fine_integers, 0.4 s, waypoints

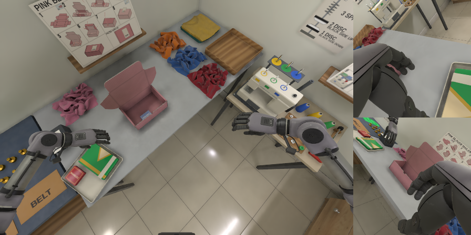R 388 -282 1054, 10 29 -95, 29 90 31, 47, tips 15 16 125, 23 78 125, 5 78 125, -14 78 122, -35 78 109. L 352 406 921, 2 -4 -100, -30 95 -4, 87, tips 15 4 124, 25 -97 125, 5 -98 125, -15 -98 121, -38 -92 108. Base. Head 0 69. Camera 216 0 1654, 36 0 -93, 0 -100 0
38809,-28164,105395,4802,30088,4787,4652,1470,1623,12466,2328,7777,12531,500,7771,12544,-1358,7841,12192,-3457,7803,10907,35215,40612,92145,-4775,30899,-630,8675,1483,414,12433,2512,-9730,12546,500,-9791,12536,-1536,-9794,12140,-3763,-9249,10774,0,0,0,5,12004

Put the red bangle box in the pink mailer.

38811,-28169,105397,4802,30090,4766,4654,1474,1648,12467,2364,7804,12529,500,7830,12572,-1395,7844,12192,-3435,7819,10906,26371,48999,90078,2224,31356,-675,8693,1514,366,12451,2483,-9730,12548,500,-9744,12534,-1505,-9747,12135,-3850,-9587,10602,-4,5,2,-17,12003
